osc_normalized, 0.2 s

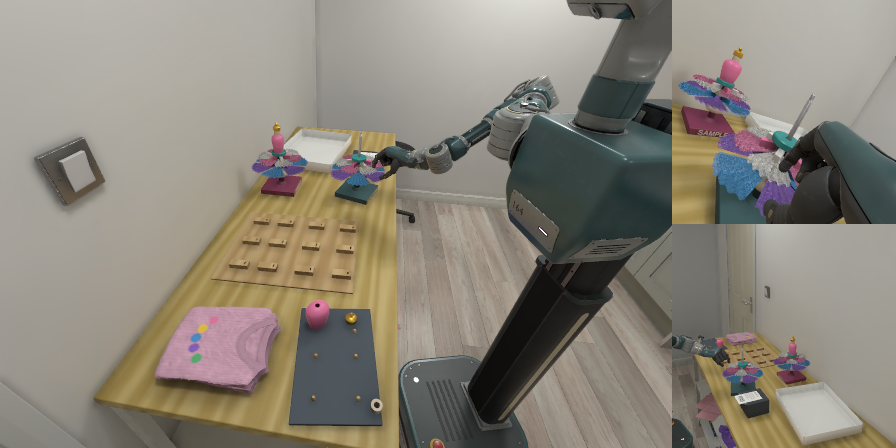R 259 -518 145, 47 -33 -82, 43 -72 54, 20, tips 15 22 124, 15 70 126, 6 44 74, -10 40 66, -22 39 59. Base. Camera 526 435 634, -10 -79 -60, -99 11 2

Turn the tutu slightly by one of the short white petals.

[-0.018, 0.126, -0.072, -0.109, 0.091, 0.331, 0.74, -0.001, 0.001, 0.000, 0.000, 0.000, 0.000, 0.000, 0.000, 0.000, 0.000, 0.000, 0.000, 0.000, 0.000, 0.000, 0.000, 0.000, 0.000]
